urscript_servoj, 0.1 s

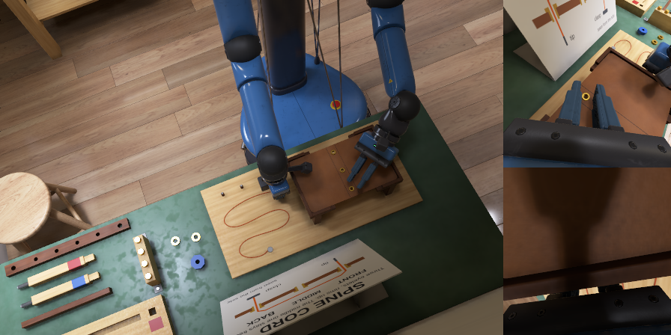R joints 9 18 71 0 -88 82, 535 -284 28, 0 0 -100, 100 -2 0, 26. L joints -18 22 69 -137 54 -56, 635 -94 153, 41 -71 -58, -87 -50 1, 20. Torso joints 769. Base. Camera 997 -394 1375, -38 5 -92, 36 93 -10
servoj([0.1515, 0.3057, 1.2334, 0.0042, -1.5404, 1.4395]) # right
rq_move(184) # right
servoj([-0.3169, 0.3856, 1.2111, -2.3970, 0.9386, -0.9714]) # left
rq_move(200) # left
set_torso([0.769])
set_base([0.000, 0.000, 0.0000])

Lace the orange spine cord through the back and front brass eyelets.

servoj([0.1495, 0.3077, 1.2208, 0.0032, -1.5299, 1.4415]) # right
servoj([-0.3161, 0.3855, 1.2108, -2.3958, 0.9388, -0.9727]) # left
set_base([0.000, 0.000, 0.0006])
